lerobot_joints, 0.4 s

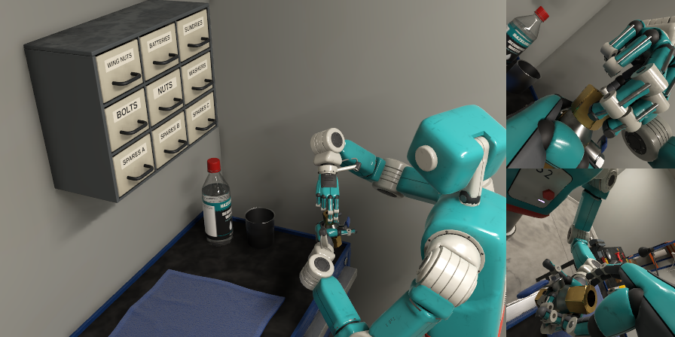R joints 76 29 -42 89 110 -103 -49, 318 -56 225, -1 11 -99, -40 91 10, 46, tips 10 3 82, 16 59 83, 4 59 83, -7 27 43, -14 26 39. L joints 28 13 -33 101 105 -44 38, 305 -85 200, -48 -83 27, -85 52 7, 36, tips -4 13 76, 15 -41 84, 3 -26 64, -5 -17 58, -12 -20 57. Torso joints 484. Camera -73 1053 945, 41 -79 -46, -89 -44 -4
{"right_j1.pos": 75.9, "right_j2.pos": 29.2, "right_j3.pos": -42.0, "right_j4.pos": 89.0, "right_j5.pos": 109.9, "right_j6.pos": -102.6, "right_j7.pos": -49.5, "right_grip.pos": 73, "right_thumb_x.pos": 9.5, "right_thumb_y.pos": 3.0, "right_thumb_z.pos": 81.9, "right_index_x.pos": 15.6, "right_index_y.pos": 59.2, "right_index_z.pos": 82.5, "right_middle_x.pos": 4.0, "right_middle_y.pos": 58.6, "right_middle_z.pos": 82.7, "right_ring_x.pos": -6.9, "right_ring_y.pos": 26.8, "right_ring_z.pos": 43.1, "right_little_x.pos": -14.3, "right_little_y.pos": 26.0, "right_little_z.pos": 39.1, "left_j1.pos": 28.1, "left_j2.pos": 12.8, "left_j3.pos": -33.5, "left_j4.pos": 101.4, "left_j5.pos": 104.8, "left_j6.pos": -43.7, "left_j7.pos": 38.4, "left_grip.pos": 58, "left_thumb_x.pos": -4.0, "left_thumb_y.pos": 13.3, "left_thumb_z.pos": 76.3, "left_index_x.pos": 14.7, "left_index_y.pos": -40.6, "left_index_z.pos": 84.5, "left_middle_x.pos": 3.2, "left_middle_y.pos": -25.7, "left_middle_z.pos": 63.6, "left_ring_x.pos": -5.1, "left_ring_y.pos": -16.7, "left_ring_z.pos": 58.5, "left_little_x.pos": -12.3, "left_little_y.pos": -19.8, "left_little_z.pos": 57.4, "t1.pos": 484.2}

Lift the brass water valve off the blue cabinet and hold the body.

{"right_j1.pos": 83.0, "right_j2.pos": 29.5, "right_j3.pos": -44.6, "right_j4.pos": 85.2, "right_j5.pos": 114.5, "right_j6.pos": -103.5, "right_j7.pos": -48.5, "right_grip.pos": 72, "right_thumb_x.pos": 9.7, "right_thumb_y.pos": 3.3, "right_thumb_z.pos": 81.8, "right_index_x.pos": 15.6, "right_index_y.pos": 59.0, "right_index_z.pos": 82.5, "right_middle_x.pos": 4.1, "right_middle_y.pos": 58.5, "right_middle_z.pos": 82.7, "right_ring_x.pos": -7.0, "right_ring_y.pos": 26.8, "right_ring_z.pos": 42.8, "right_little_x.pos": -14.0, "right_little_y.pos": 26.1, "right_little_z.pos": 39.5, "left_j1.pos": 28.2, "left_j2.pos": 12.9, "left_j3.pos": -33.5, "left_j4.pos": 101.5, "left_j5.pos": 104.6, "left_j6.pos": -43.6, "left_j7.pos": 38.7, "left_grip.pos": 33, "left_thumb_x.pos": -8.3, "left_thumb_y.pos": 11.4, "left_thumb_z.pos": 75.5, "left_index_x.pos": 14.3, "left_index_y.pos": -30.1, "left_index_z.pos": 81.3, "left_middle_x.pos": 3.3, "left_middle_y.pos": -22.0, "left_middle_z.pos": 56.1, "left_ring_x.pos": -3.3, "left_ring_y.pos": -12.8, "left_ring_z.pos": 48.2, "left_little_x.pos": -9.3, "left_little_y.pos": -17.8, "left_little_z.pos": 53.0, "t1.pos": 483.9}
